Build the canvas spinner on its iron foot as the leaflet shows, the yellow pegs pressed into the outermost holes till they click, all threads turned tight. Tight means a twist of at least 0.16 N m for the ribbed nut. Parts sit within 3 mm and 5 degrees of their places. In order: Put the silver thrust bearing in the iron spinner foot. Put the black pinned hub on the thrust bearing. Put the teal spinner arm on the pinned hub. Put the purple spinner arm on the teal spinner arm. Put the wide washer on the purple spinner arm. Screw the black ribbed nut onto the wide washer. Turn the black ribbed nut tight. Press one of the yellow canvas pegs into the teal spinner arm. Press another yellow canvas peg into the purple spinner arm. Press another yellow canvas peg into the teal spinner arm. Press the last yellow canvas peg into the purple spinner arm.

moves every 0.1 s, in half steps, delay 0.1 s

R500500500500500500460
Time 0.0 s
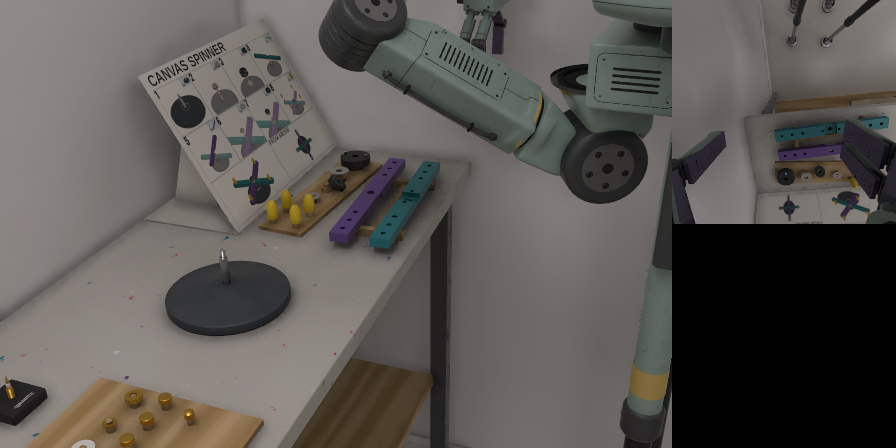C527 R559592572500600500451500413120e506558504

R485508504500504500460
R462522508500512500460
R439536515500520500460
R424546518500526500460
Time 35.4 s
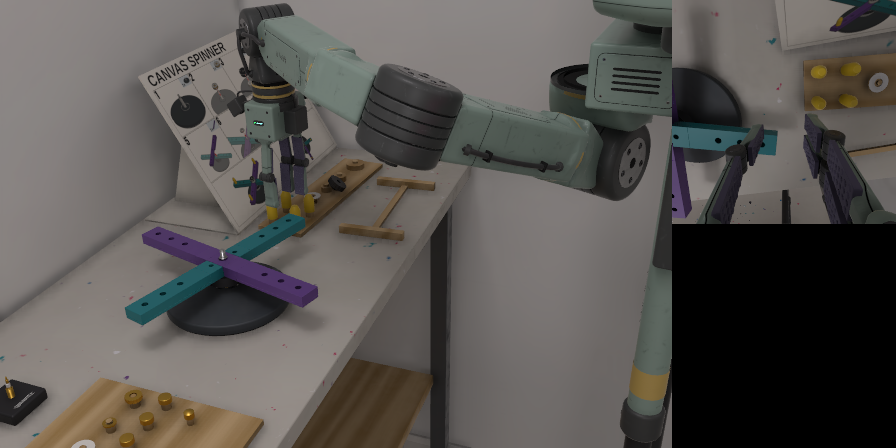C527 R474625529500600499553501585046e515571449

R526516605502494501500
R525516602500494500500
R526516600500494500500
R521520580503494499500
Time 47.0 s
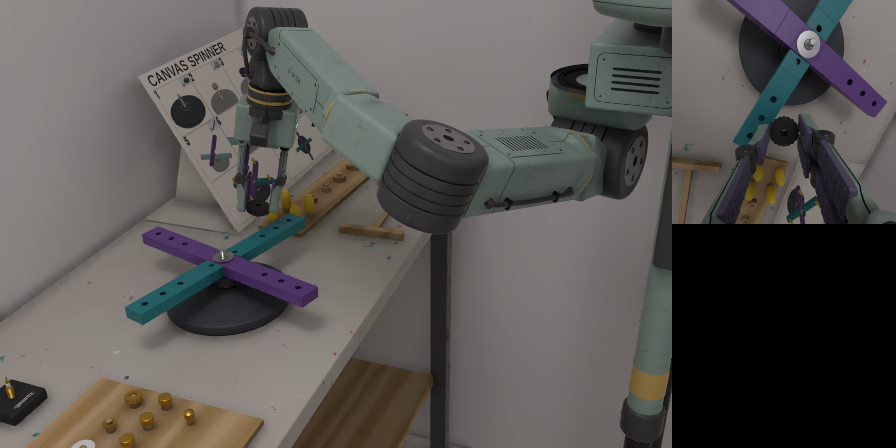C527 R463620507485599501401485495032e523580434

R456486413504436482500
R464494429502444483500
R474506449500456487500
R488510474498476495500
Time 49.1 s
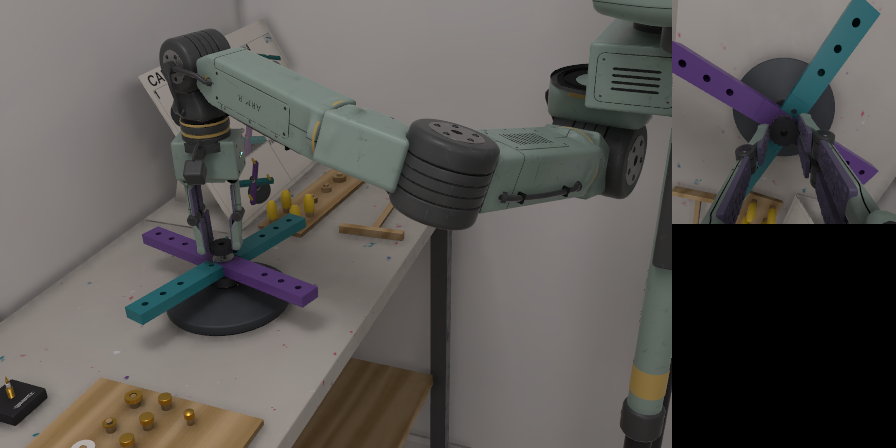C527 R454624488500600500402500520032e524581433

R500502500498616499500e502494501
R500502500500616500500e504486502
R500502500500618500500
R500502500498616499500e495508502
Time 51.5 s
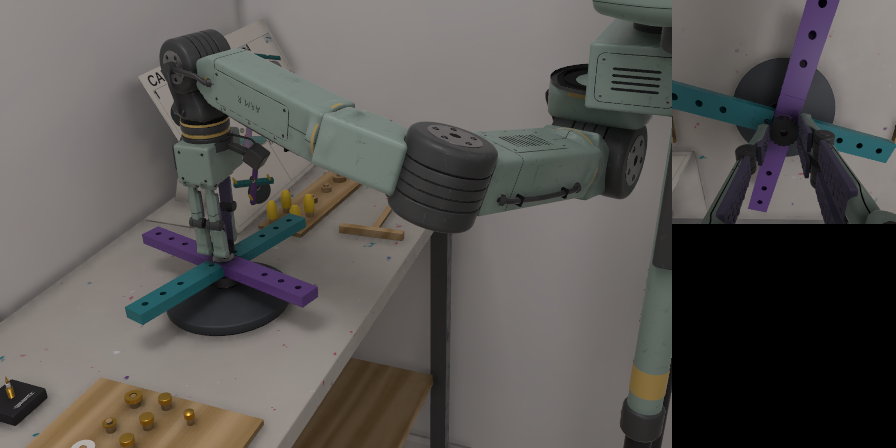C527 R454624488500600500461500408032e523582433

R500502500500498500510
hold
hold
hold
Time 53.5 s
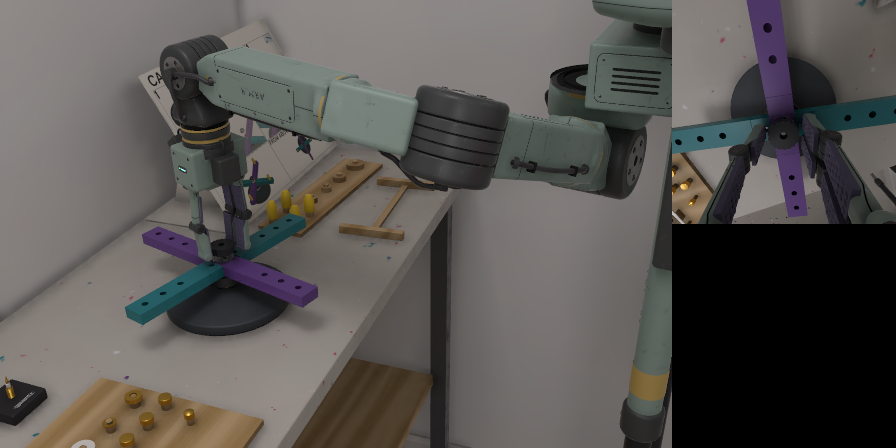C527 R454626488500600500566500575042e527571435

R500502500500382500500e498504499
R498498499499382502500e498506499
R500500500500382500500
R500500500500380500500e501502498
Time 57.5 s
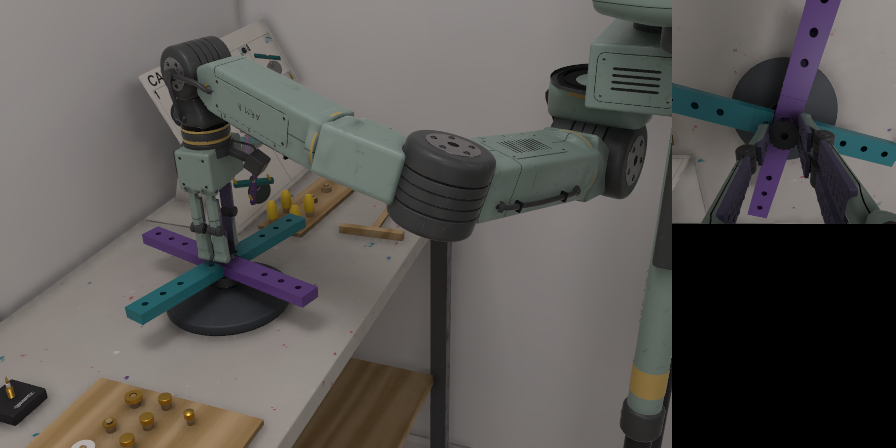C527 R454626488500600500461500408032e523584433

hold
hold
hold
R500500500500490500500
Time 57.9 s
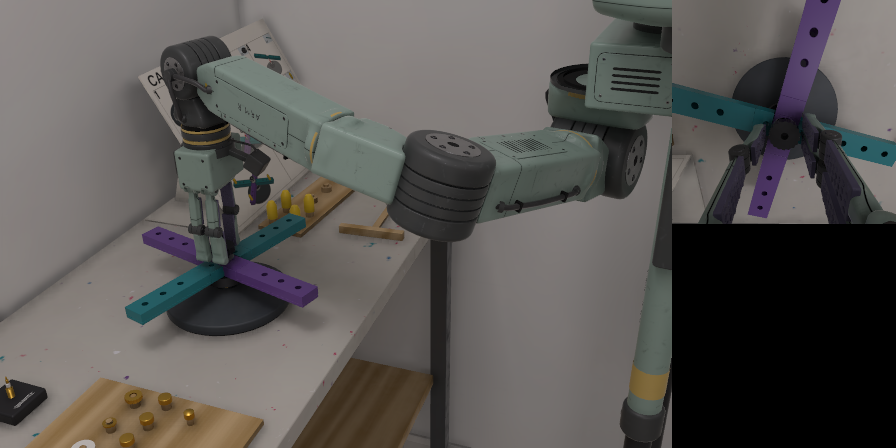C527 R454626488500600500461500408042e523584433

R500500500500450500500
R500500500500406500500
R500498500500386500500
R500498500500380500500
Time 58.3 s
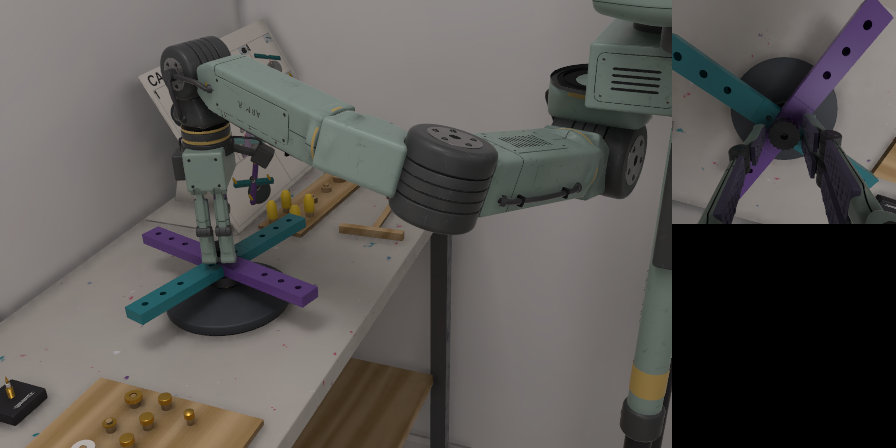C527 R454626488500600500508500400042e524582433

R500500500500382500500
R500502500500378500500
R498500499500380500500
R500500500500380500500
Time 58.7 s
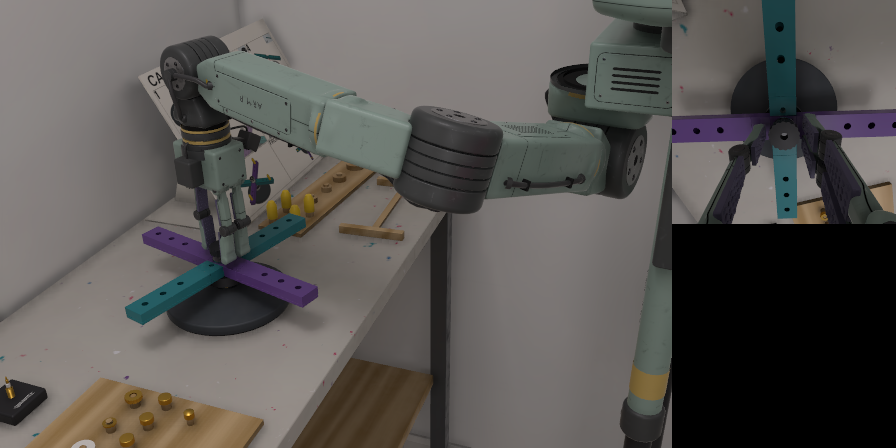C527 R454626488500600500583500444042e525577434

R500498500499382502500e513464506
R500500500500382500500e507480504
R501500498500380500500e502496501
R500500500500382500500e500500500
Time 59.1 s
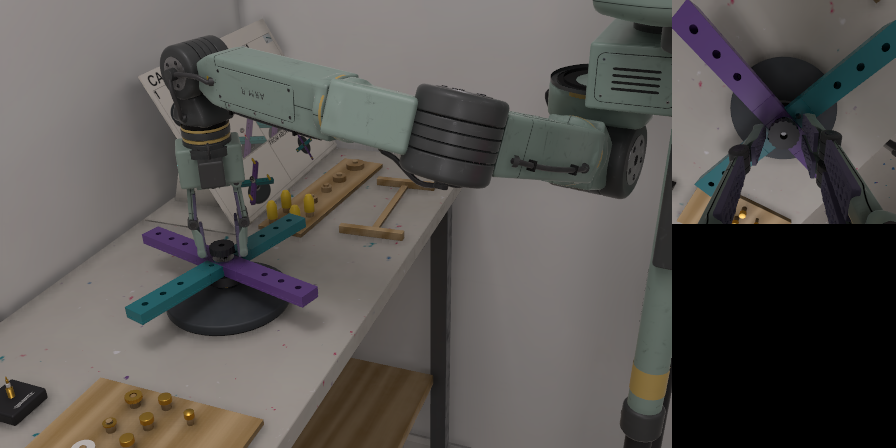C527 R454626488500600500595500530042e527572435

R500498500500380500500e499506497
R500498500500382500500
R500500500500380500500e500502500
R500500500499382502500e501502498
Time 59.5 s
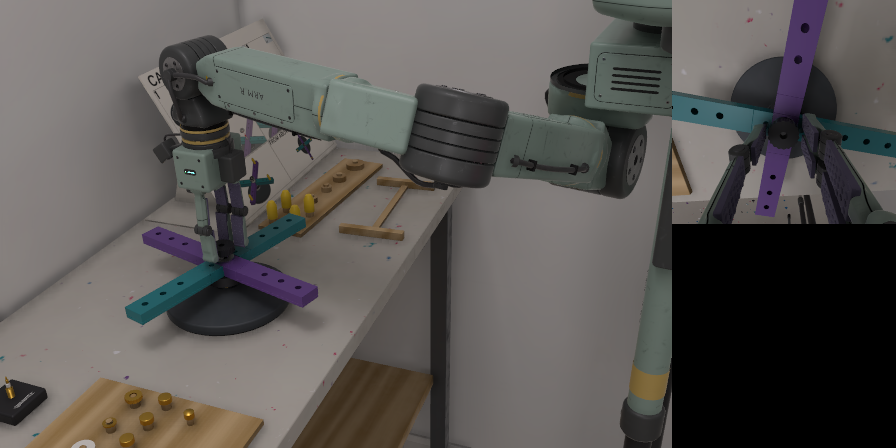C527 R454626488500600500527500596042e527572435

R500502500499378502500e502504496
R500500500500378500500e498502499
R500500500500378500500
R500500500500380500500e500502500
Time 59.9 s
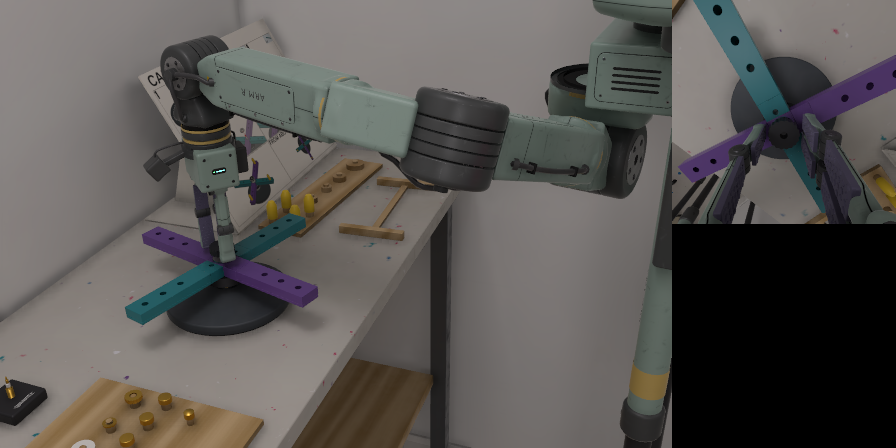C527 R454626488500600500450500587042e527572434

R500500500500380500500
R500502500500388500487e500502500
R500498500500430500500
R500500500500476500500
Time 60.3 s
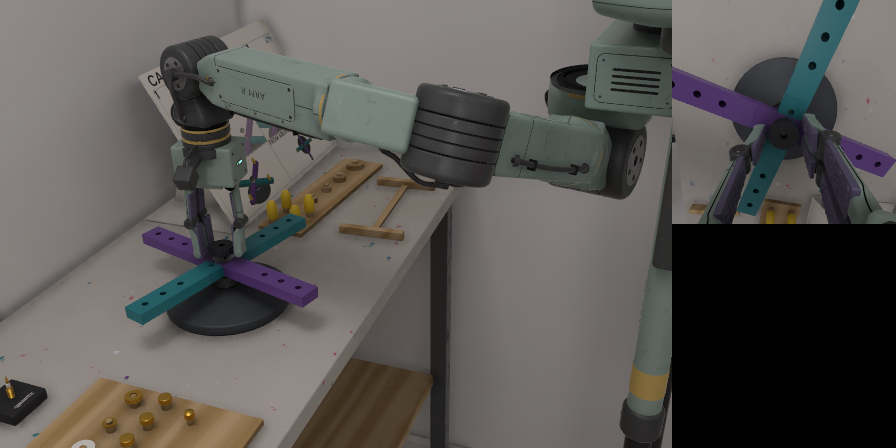C527 R454626488500600500402500522038e527571435

hold
R500500500500500500500
hold
R500500500500508500490
R500500500500550500490
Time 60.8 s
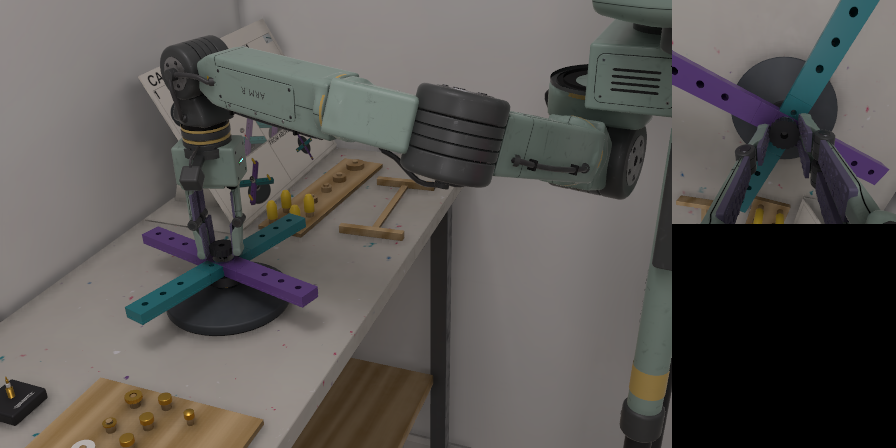C527 R454626488500600500402500518032e527572435

R498500499500596500490
R498500499500616500500
R498500499500620500500e490534493
R500500500500618500500
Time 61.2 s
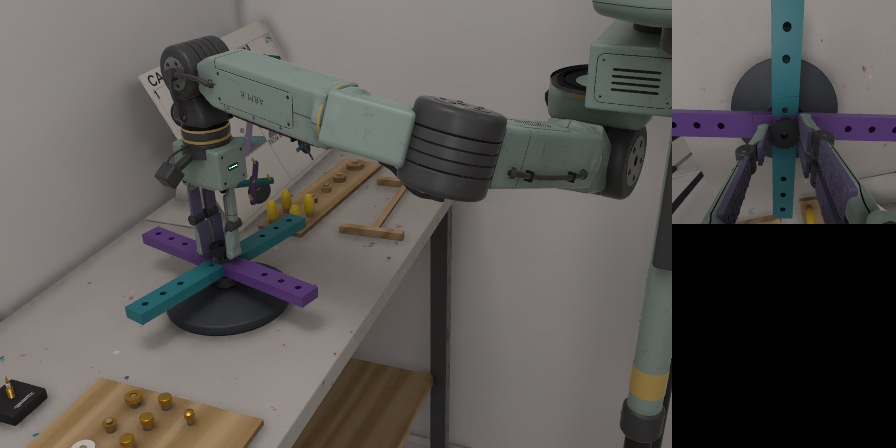C527 R454626488500600500428500569032e526575434

R500500500500622500500
R500500500500618500500
R499500502500620500500
R499500502500620500500e499498502
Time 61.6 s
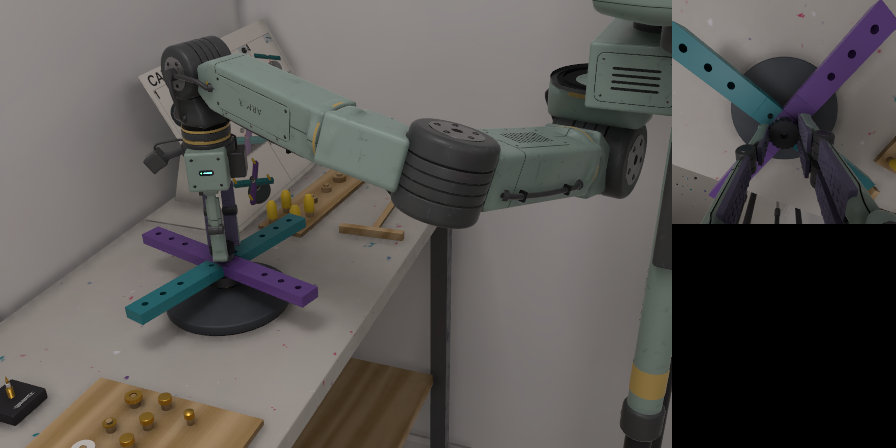C527 R454626488500600500509500600032e524581433

R499500502500620500500
R499500502500620500500
R499500502500618500500e499498502
R500500500500620500500e504486502
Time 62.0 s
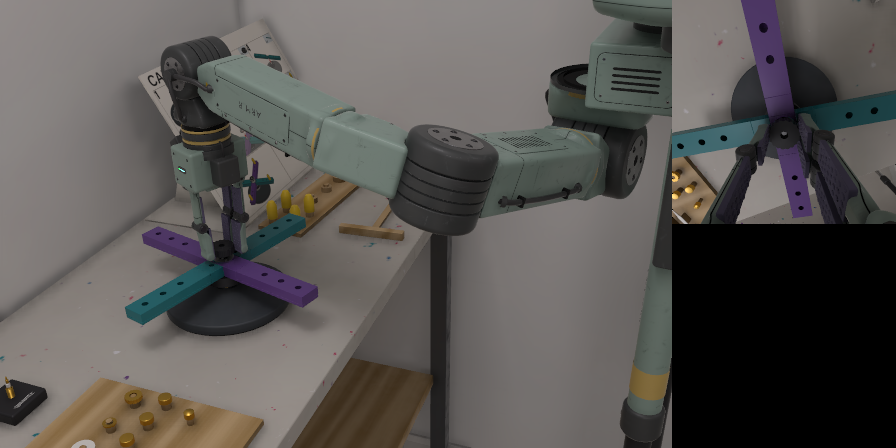C527 R454626488500600500583500556032e523583433

R500500500500620500500
R502500501498620499500
R502500501498622499500e502492501
R502500501500620500500
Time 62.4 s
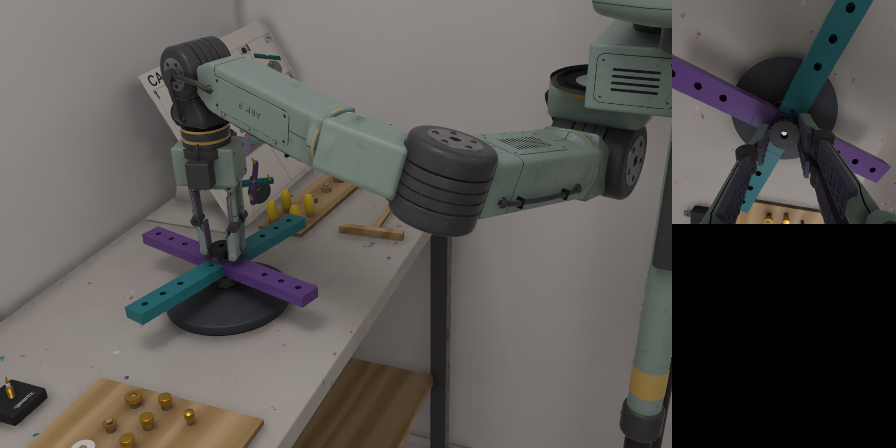C527 R454626488500600500591500459032e524582433

R502500501500618500500
R502500501498620499500e499496502
R502500501500620500500e504486502
R500500500500620500500
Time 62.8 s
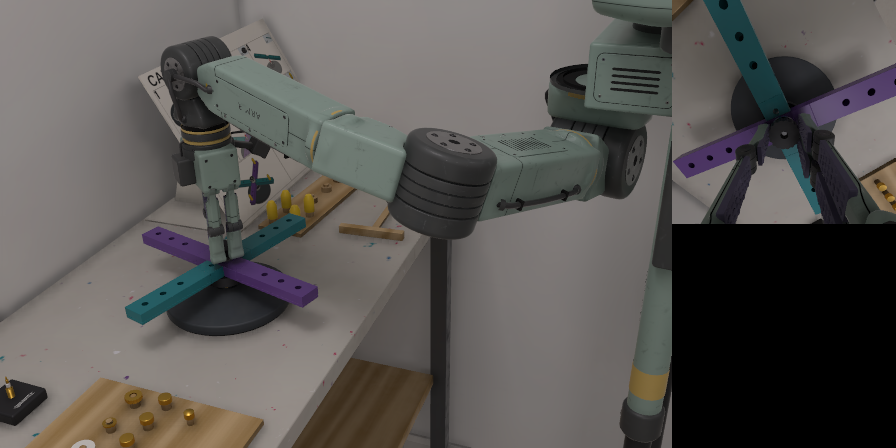C527 R454626488500600500535500406032e524583433

R500500500498612499500
R501500498500570500500
hold
R500500500498504499500
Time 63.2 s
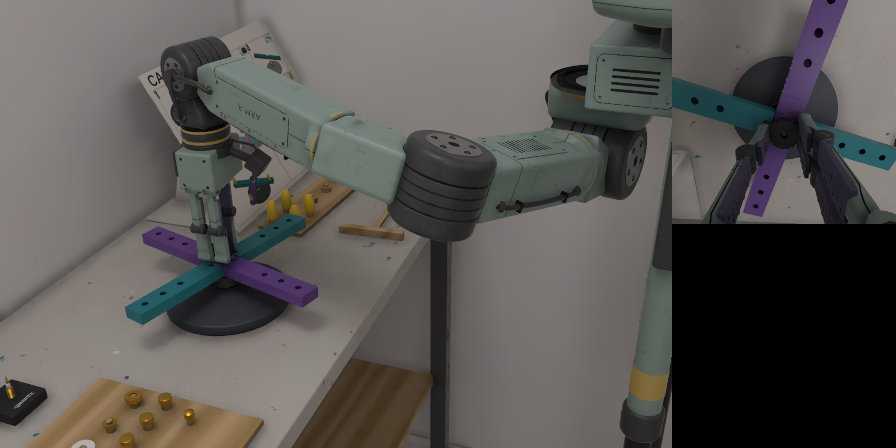C527 R454626488500600501461500408032e523584433

hold
hold
R501500498500500500510
hold
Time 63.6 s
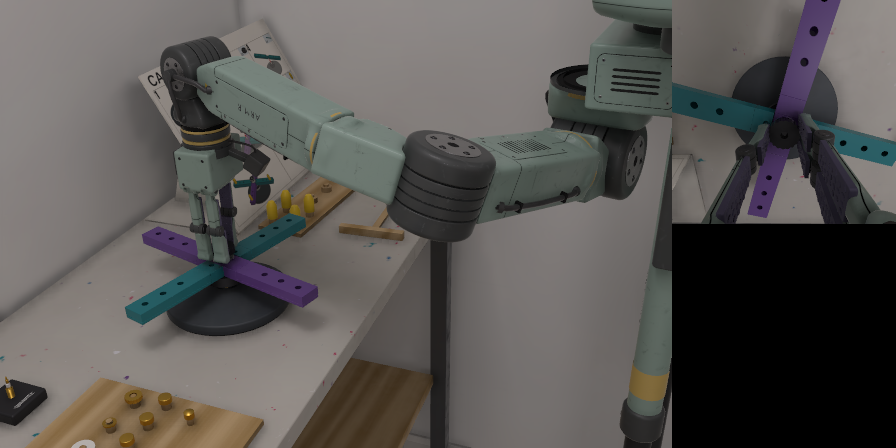C527 R454626488500600500461500408032e523584433

R500500500
hold
R500500500500490500500
R500500500500450500500
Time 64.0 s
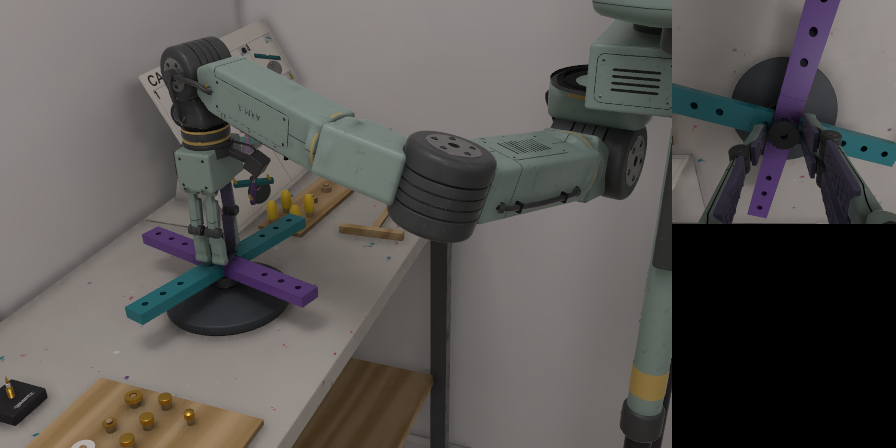C527 R454626488500600500461500408042e523584433

R500500500500406500500
R500500500500384500500
R500500500500382500500
R500500500500382500500
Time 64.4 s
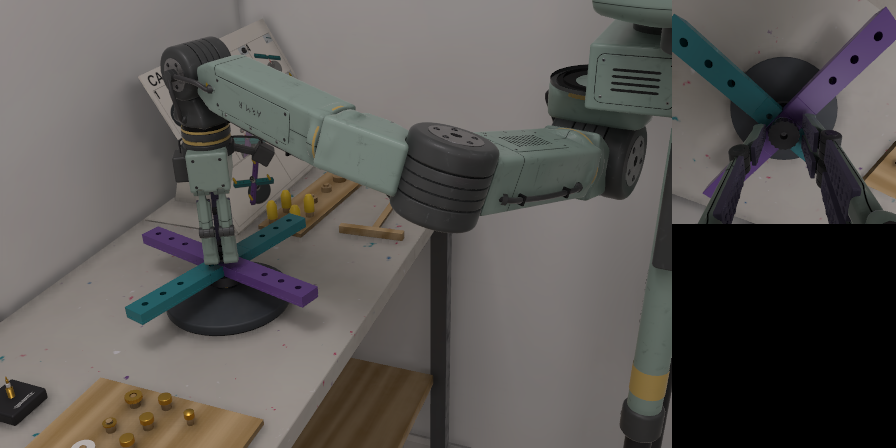C527 R454626488500600500519500402042e524581433

R500500500500380500500
R500500500500380500500
R500500500500382500500e511466505
R500498500500380500500
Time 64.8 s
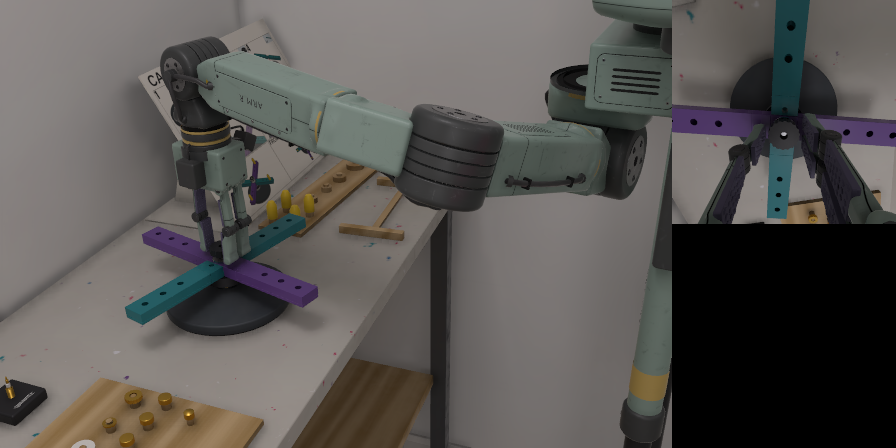C527 R454627488500600500588500453042e525576434

R500498500500380500500e505486503
R500500500500378500500e501502498
R500500500500380500500e501500498
R500500500499382502500e499506497
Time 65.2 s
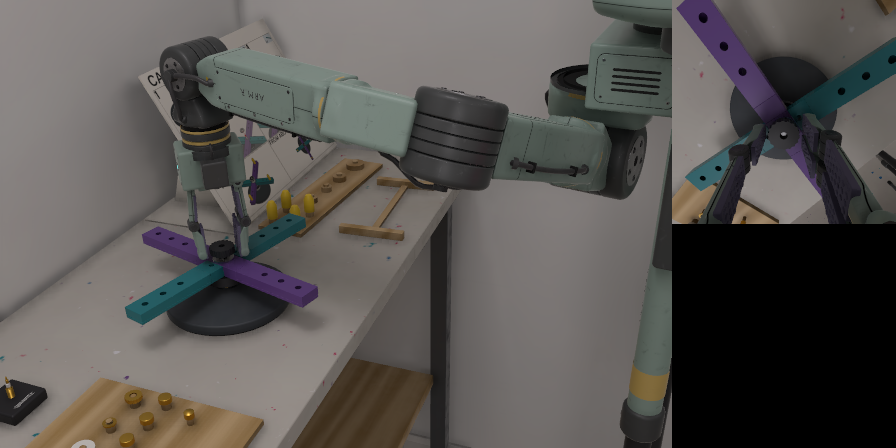C527 R454626488500600500591500540042e526572435

R500500500499382502500
R500500500500382500500e500500500
R500500500500382500500e500500500
R500500500500380500500e500502500
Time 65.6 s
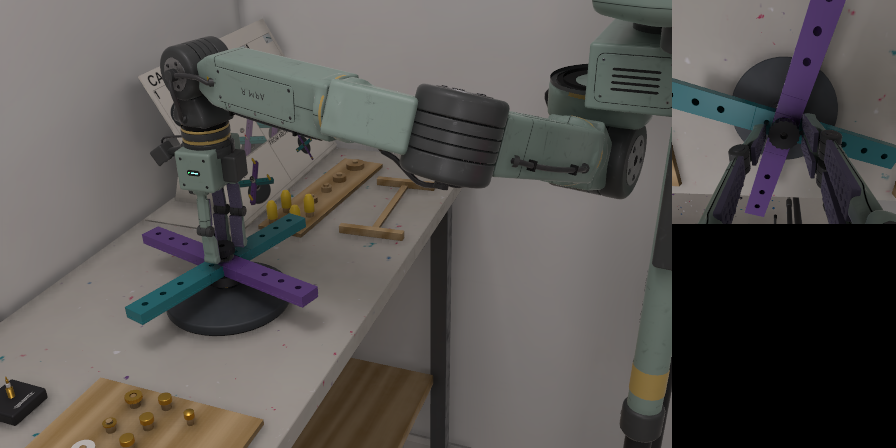C527 R454626488500600500515500599042e526572435

R500500500500380500500e501504498
R500500500500380500500
R500500500500382500500e501500498
R500500500500380500500e501502498
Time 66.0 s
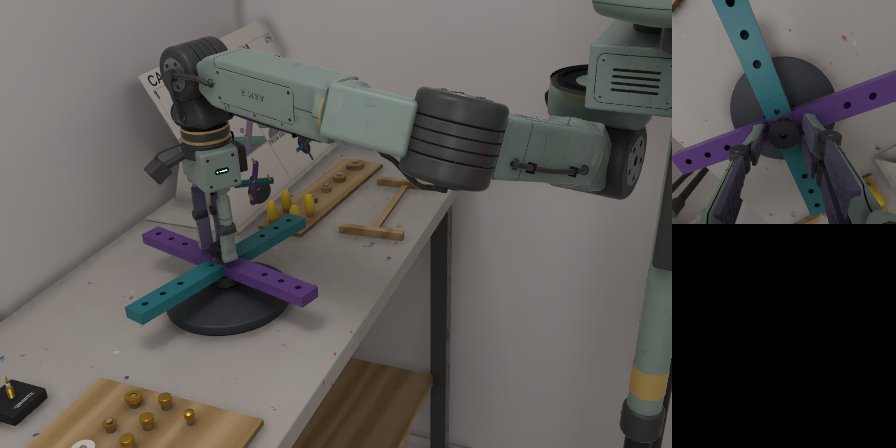C527 R454626488500600500432500574042e527572435

R500502500500386500487e501502498
R500500500500432500500
R500498500500474500500
hold
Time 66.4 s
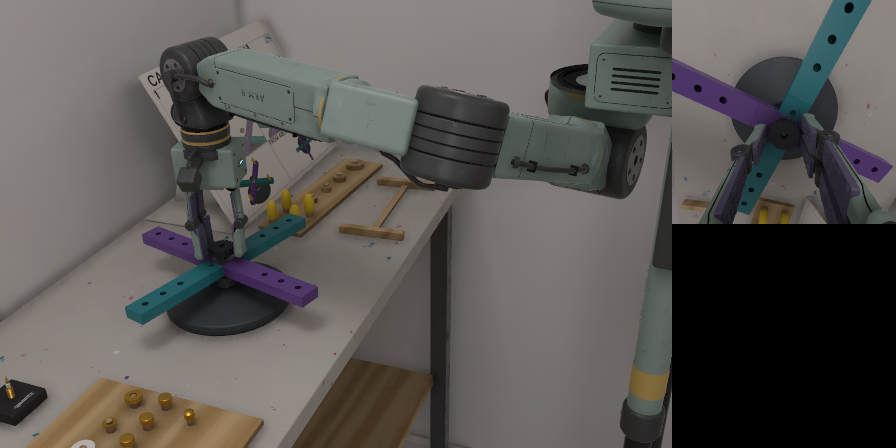C527 R454626488500600500402500519036e527572435

hold
hold
R500500500500508500490
R500500500500550500490
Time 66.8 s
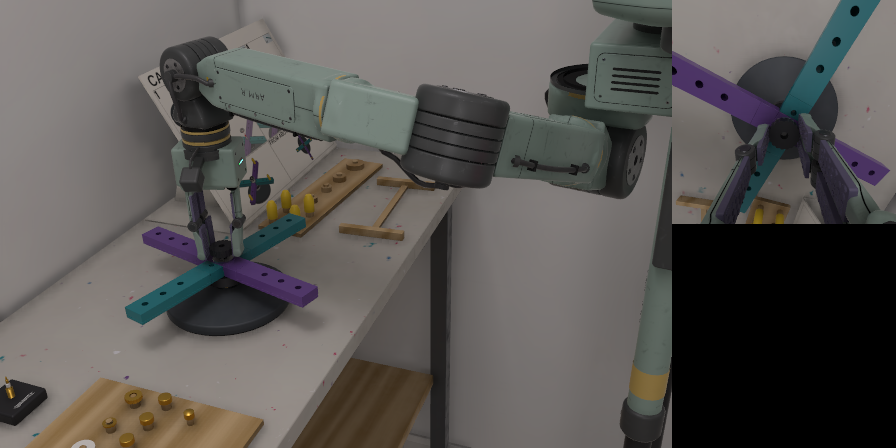C527 R454626488500600500401500517032e527572435

R500500500500596500490
R500500500500616500500
R498500499500620500500e489534495
R498500499500620500500
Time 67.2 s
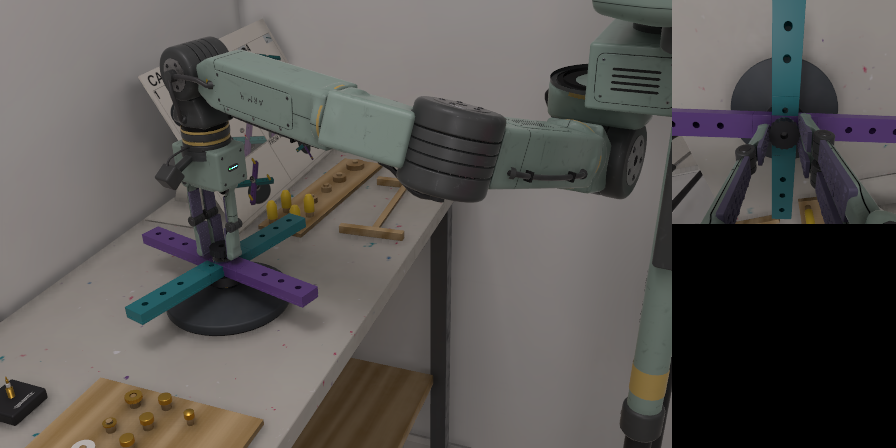C527 R454626488500600500427500568032e526575434

R500500500500620500500
R500500500500622500500
R499500502500618500500
R499500502500618500500e499498502
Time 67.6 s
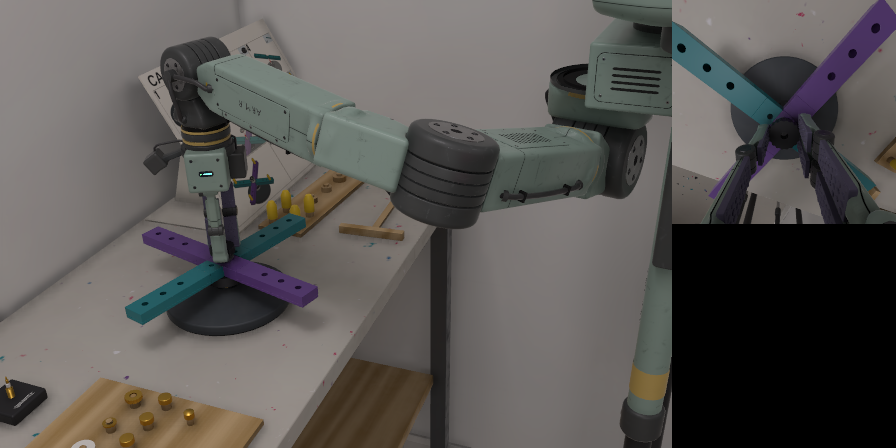C527 R454627488500600500509500600032e524582433

R499500502500620500500
R500500500500622500500
R500500500501620498500e500498500
R500500500500622500500e504484502
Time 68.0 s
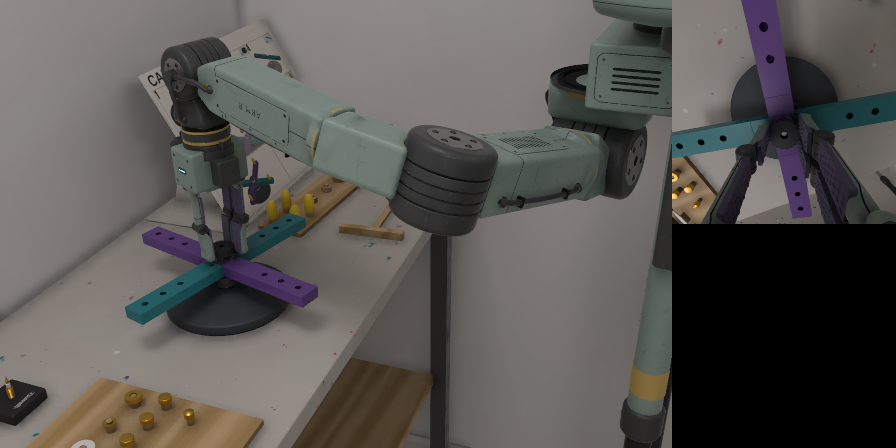C527 R454627488500600500583500556032e523583433

R500500500500618500500
R500500500500620500500
R502500501500620500500e502492501
R502500501500620500500
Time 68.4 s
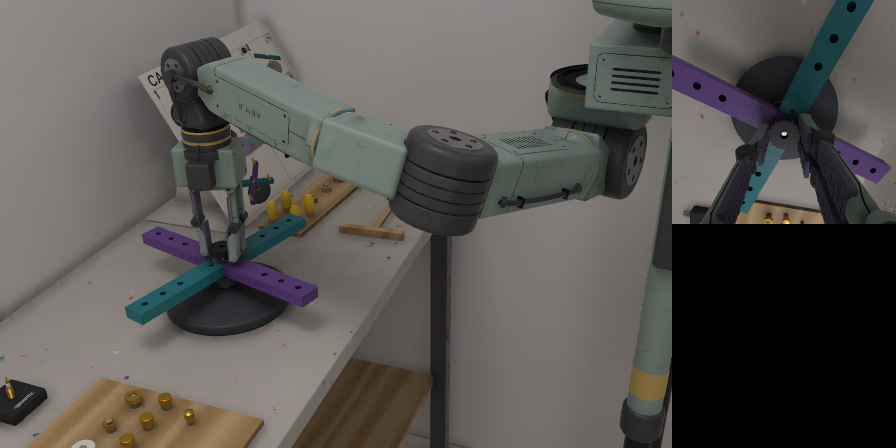C527 R454627488500600500595500470032e524583433

R502500501500618500500
R502500501498618499500e497504501
R502500501498620499500e504488500
R502500501500620500500
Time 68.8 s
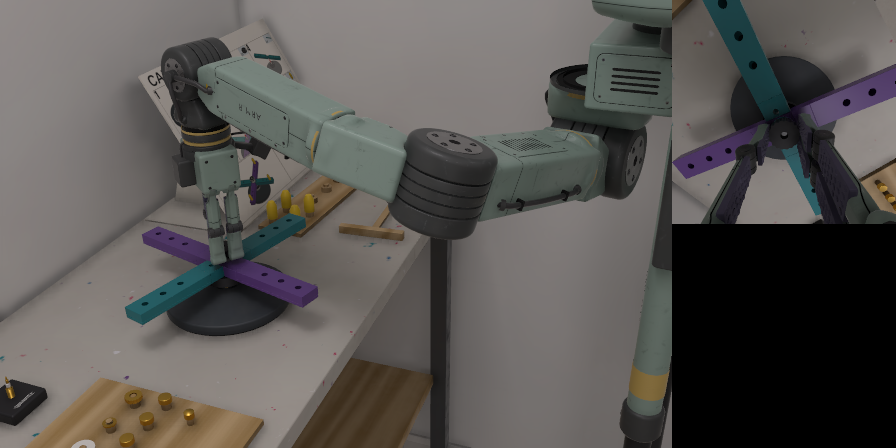C527 R454627488500600500536500407032e524583433

R500500500498610499500
R500500500498568499500
R501500498500524500500
hold
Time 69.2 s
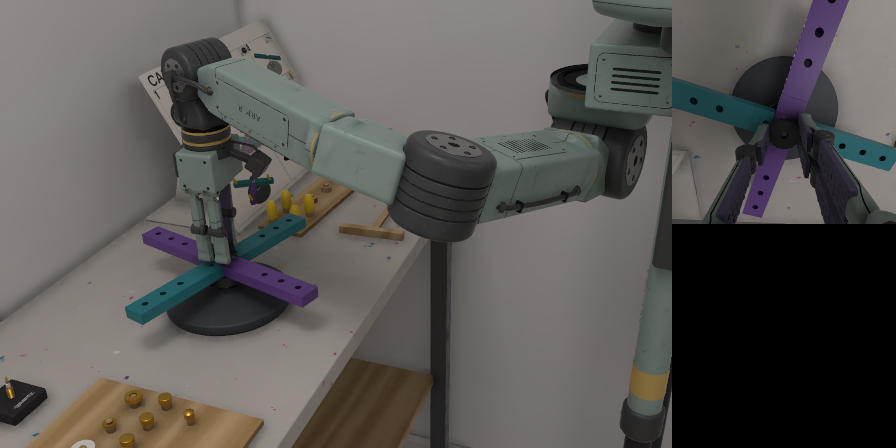C527 R454627488500600500463500407032e523584433

hold
R500500500498500499510
hold
hold
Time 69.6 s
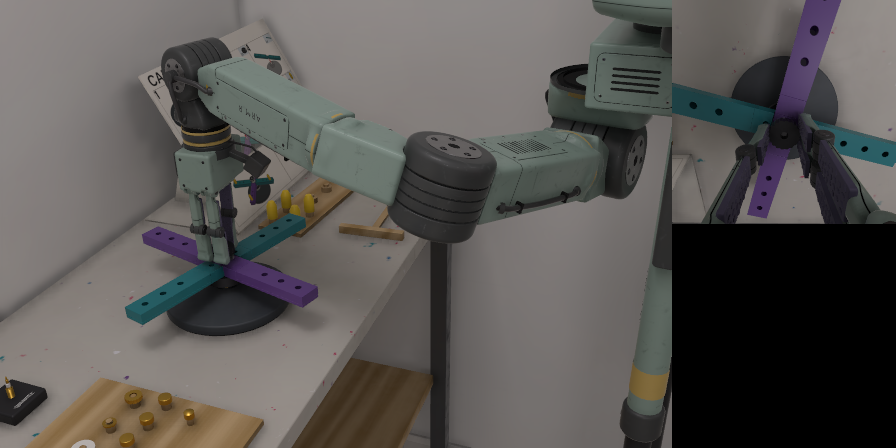C527 R454627488500600500461500408032e523584433

hold
R500500500500490500500
R500500500500450500500
R500500500500406500500
